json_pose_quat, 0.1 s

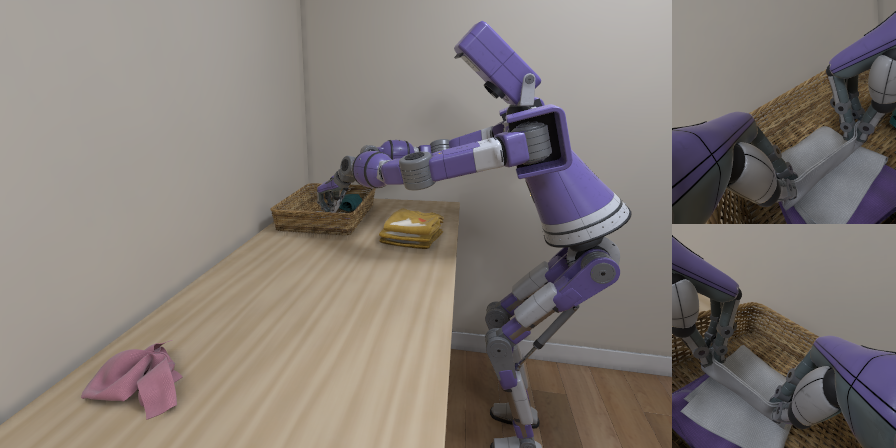R 729 -93 885, 6 25 -97, 95 27 13, 0, tips 14 39 125, 23 50 125, 4 51 126, -13 46 122. L 724 16 885, 9 -25 -96, -97 18 -14, 0, tips 15 -38 125, 22 -50 125, 4 -48 126, -13 -47 122. Base. Camera 194 1537 1333, 30 -90 -30, -95 -31 -3
{"right": {"position": [0.729, -0.093, 0.885], "rotation": [0.052, -0.591, -0.796, -0.120], "gripper": 0.000, "thumb": [0.014, 0.039, 0.125], "index": [0.023, 0.050, 0.125], "middle": [0.004, 0.051, 0.126], "ring": [-0.013, 0.046, 0.122]}, "left": {"position": [0.724, 0.016, 0.885], "rotation": [0.044, 0.628, -0.767, 0.125], "gripper": 0.000, "thumb": [0.015, -0.038, 0.125], "index": [0.022, -0.050, 0.125], "middle": [0.004, -0.048, 0.126], "ring": [-0.013, -0.047, 0.122]}, "base": [0.000, 0.000, 0.000]}

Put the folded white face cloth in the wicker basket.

{"right": {"position": [0.726, -0.097, 0.876], "rotation": [0.063, -0.574, -0.808, -0.116], "thumb": [0.017, 0.066, 0.115], "index": [0.019, 0.035, 0.119], "middle": [0.005, 0.043, 0.122]}, "left": {"position": [0.716, 0.012, 0.876], "rotation": [0.050, 0.645, -0.752, 0.123], "thumb": [0.017, -0.064, 0.115], "index": [0.020, -0.035, 0.120], "middle": [0.004, -0.041, 0.122], "ring": [-0.013, -0.048, 0.122]}}
